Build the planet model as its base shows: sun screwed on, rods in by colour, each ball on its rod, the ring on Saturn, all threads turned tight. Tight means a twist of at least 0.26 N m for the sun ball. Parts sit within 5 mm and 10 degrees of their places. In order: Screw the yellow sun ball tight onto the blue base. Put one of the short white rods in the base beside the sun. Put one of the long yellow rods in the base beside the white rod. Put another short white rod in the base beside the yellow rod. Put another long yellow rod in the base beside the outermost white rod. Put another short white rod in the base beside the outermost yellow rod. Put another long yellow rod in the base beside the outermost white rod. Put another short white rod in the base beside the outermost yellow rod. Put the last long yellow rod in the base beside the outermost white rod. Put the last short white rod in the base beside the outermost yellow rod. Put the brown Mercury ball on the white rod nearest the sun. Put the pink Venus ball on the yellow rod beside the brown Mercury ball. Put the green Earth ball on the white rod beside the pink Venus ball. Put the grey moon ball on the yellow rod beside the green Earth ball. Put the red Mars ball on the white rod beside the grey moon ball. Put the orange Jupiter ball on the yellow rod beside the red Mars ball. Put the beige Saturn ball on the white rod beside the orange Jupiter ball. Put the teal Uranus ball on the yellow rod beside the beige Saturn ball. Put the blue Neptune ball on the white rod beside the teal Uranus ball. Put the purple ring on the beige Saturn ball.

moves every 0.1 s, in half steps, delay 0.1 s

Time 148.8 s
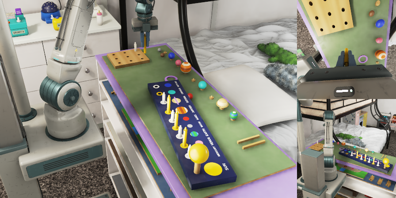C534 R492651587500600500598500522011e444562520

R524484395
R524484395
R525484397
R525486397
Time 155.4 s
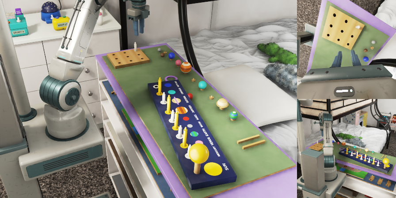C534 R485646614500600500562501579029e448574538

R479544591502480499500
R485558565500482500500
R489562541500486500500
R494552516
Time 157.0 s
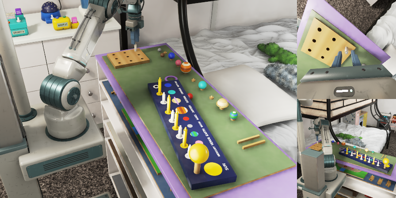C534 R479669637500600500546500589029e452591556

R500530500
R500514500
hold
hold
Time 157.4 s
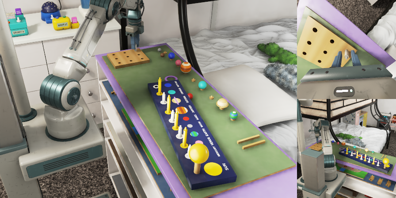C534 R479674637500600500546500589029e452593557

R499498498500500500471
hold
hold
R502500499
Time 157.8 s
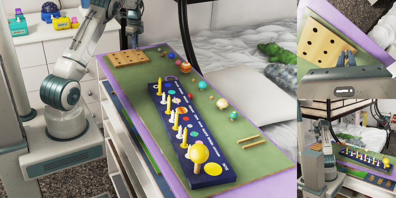C534 R478674637500600500546500589011e452593557

hold
hold
R500500500
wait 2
R500488500
R501474497500502500500
R503454493500506500500
R505438482500510500500
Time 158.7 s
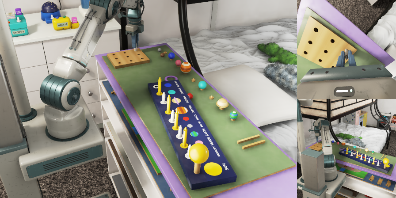C534 R479672637500600500546500589011e452592556

R512432453500516500500
R520436425500522500500
R525446404499526498500
R525456397498526501500
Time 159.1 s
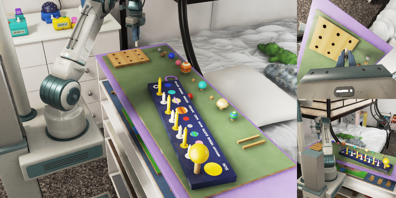C534 R481659629500600501556499583011e450582548

R526468394498526501500
R529474392498526501500
R530476389500526500500
R530478389500526500500
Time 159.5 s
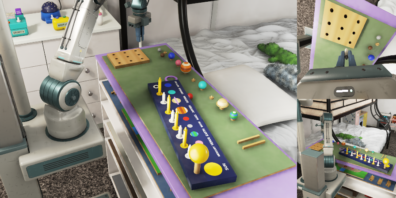C534 R487652607500600500570500571011e447569532

R528480390497526499500
R528482390497526499500
R529482392498526501500
R530484389500526500500
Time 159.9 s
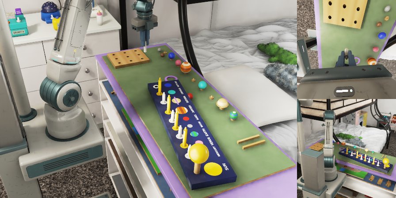C534 R492648584500600500583500556011e442561517

R530488389500526500500
R530492389500526500500
R530502389498526501500
R529514395498526501500
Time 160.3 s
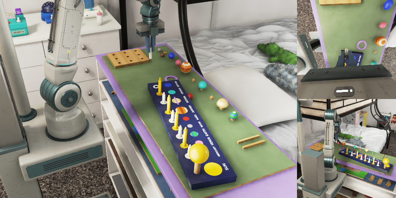C534 R498645560500600501592500540011e437557505

R521532416497522499500
R515544442499518498500
R509542470499512498500
R504532488500506500500
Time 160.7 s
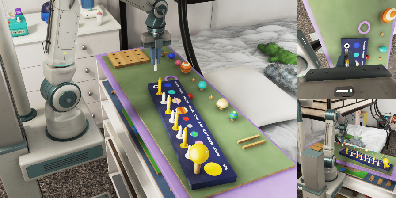C534 R503651543500600500597500524011e435556500

R499518498
hold
hold
hold
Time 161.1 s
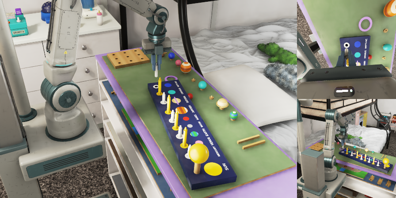C534 R503655541500600500598500522011e437556501

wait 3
R500510500
R501524502
R501544502
R500558500
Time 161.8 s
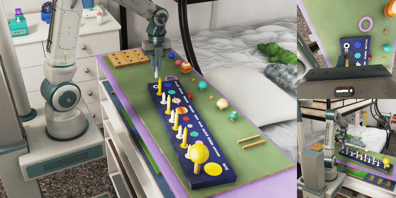C534 R503657541500600500598500522011e438556502

R500554500
R500542500
R500530500
R499528498
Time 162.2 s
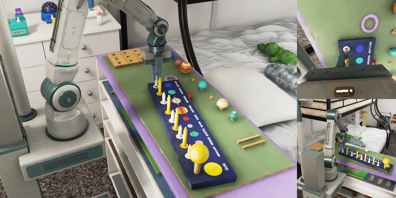C534 R504667541500600500598500522011e442558505

R500528500
R500526500
R500518500
R500512500
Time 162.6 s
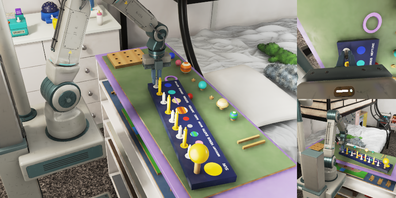C534 R504673541500600500598500522011e445559507

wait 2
R500506500
R500500500
hold
R500500500500500500519
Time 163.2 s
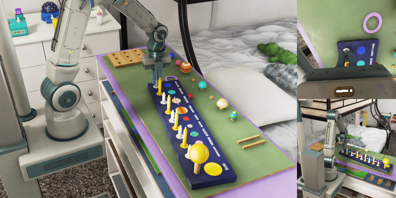C534 R504673541500600500598500522011e444559507

hold
hold
hold
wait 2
R500488500
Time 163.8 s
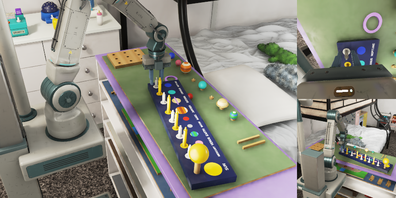C534 R504673541500600500598500522030e444559507

R501474502
R501450509
R503432522
R506426549
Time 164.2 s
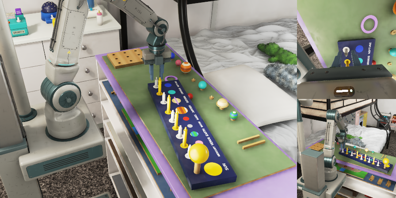C534 R504665543500600500598500522030e442558505

R509432575
R513452597
R513472607
R513492611
